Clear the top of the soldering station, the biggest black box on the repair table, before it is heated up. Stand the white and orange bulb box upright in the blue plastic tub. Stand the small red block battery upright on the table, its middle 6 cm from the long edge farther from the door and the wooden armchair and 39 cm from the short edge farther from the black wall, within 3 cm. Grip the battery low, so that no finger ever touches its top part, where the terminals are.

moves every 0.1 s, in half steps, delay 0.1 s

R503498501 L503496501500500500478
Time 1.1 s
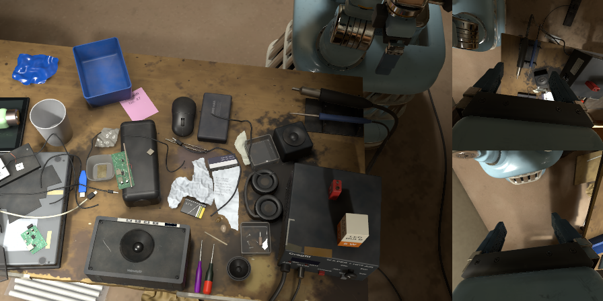C562 R541700544500600500490500400094e599682581 L590707418500600500490500401094e603681489

L501498497500502500500
L499498490497506499500
R501496502 L496500476494514496500
L493502460489522493500
L492504446488530489500
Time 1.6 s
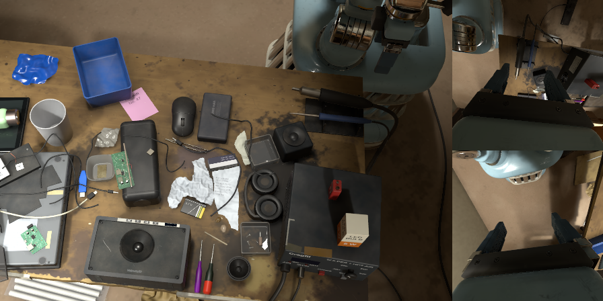C562 R541700544500600500490500400094e599682581 L589707415502600498484498401072e603681488

L490504438485534488500
L491506434483536487500
L490506432483536487500
L490504432483536487500
L487504430484536489500
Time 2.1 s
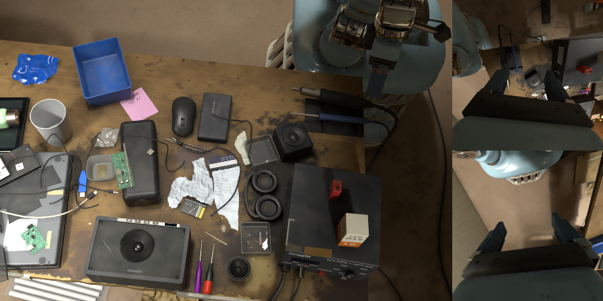C562 R541700544500600500490500400094e599682581 L586709399509598485457490410072e603681480

L487504430484538489500
L487504430483538487500e487504473
L487504430483538487500
L488504432483536487500
L487502430484536489500
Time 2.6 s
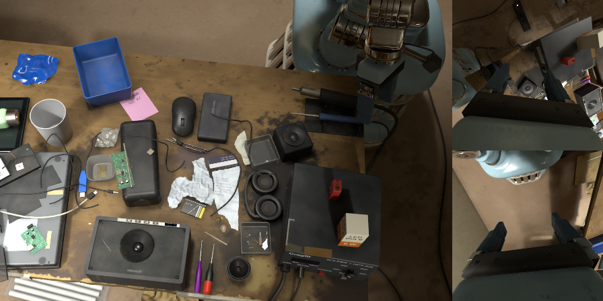C562 R541700544500600500490500400094e599682581 L583711383512594469431486429072e601683472

L487502430483536487500
L485502429483538487500
L486504431483538487500
L486502431484538489500
L486502431482536489500
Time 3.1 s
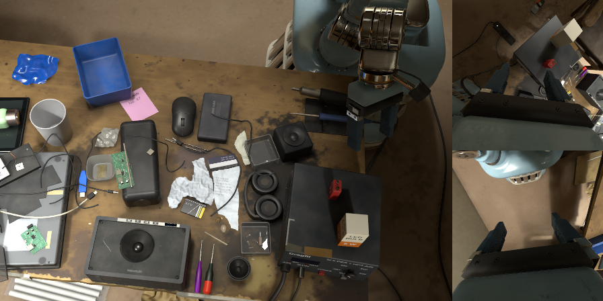C562 R541700544500600500490500400094e599682581 L579712366510588454411487456072e599684465

L486502431482538489500
L486502431483538487500
L486502431483536487500
L484502432483536487500
L485502435484536489500
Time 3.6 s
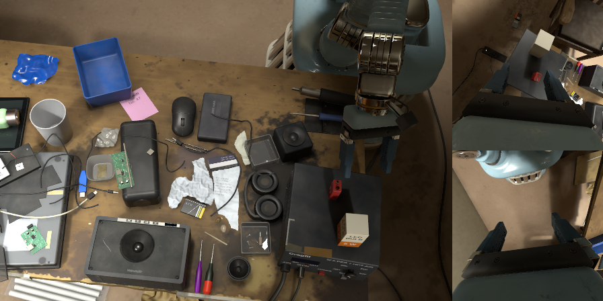C562 R541700544500600500490500400094e599682581 L574714349503581441401493486072e596687458

L486502439484534490500
L491500453487526492500
L493498466490518495500
L497496484495510497500
L500498494
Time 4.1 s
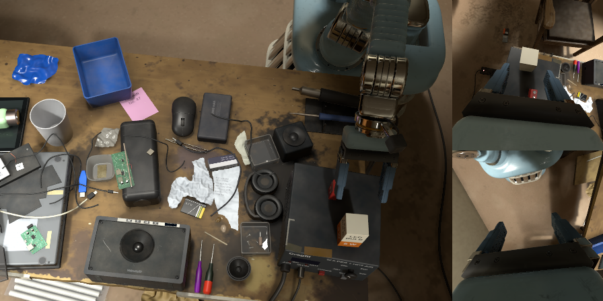C562 R541700544500600500490500400094e599682581 L571715338495575434400500507072e594689452

hold
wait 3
L503494501
L503492503
hold
L503494503
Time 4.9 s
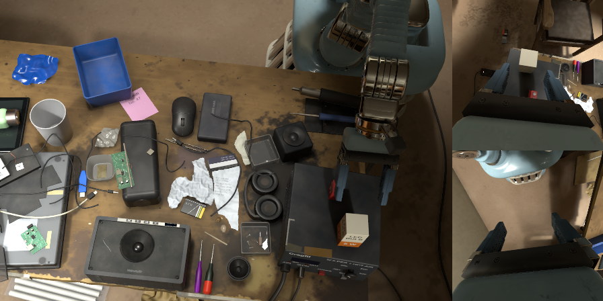C562 R541700544500600500490500400094e599682581 L571715337494575434400500509072e594690451

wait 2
L501500497
L501508491
L500518481
L499528473
L499534466
